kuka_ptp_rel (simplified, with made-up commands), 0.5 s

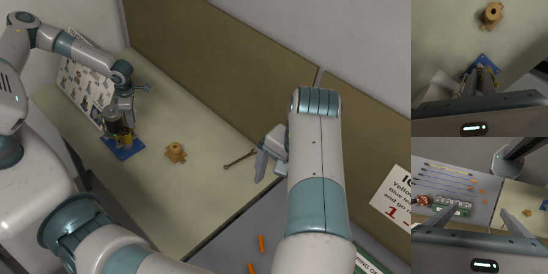R joints -7 122 26 115 -54 91 -146, 424 -429 537, 0 0 -100, 0 100 0, 128. L joints 89 54 -113 114 79 -69 -160, 522 309 134, 0 0 -100, -67 -74 0, 17. Torso joints 883. Base. Camera 12 -585 1202, 47 45 -76, 69 -72 1

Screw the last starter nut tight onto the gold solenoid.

R: PTP_REL {A1 0.10, A2 0.13, A3 0.09, A4 -0.27, A5 0.20, A6 0.23, A7 -0.15}
L: PTP_REL {A1 -1.90, A2 0.67, A3 2.97, A4 0.25, A5 -0.57, A6 -1.59, A7 57.08}
SET_torso({t1 -2.5})
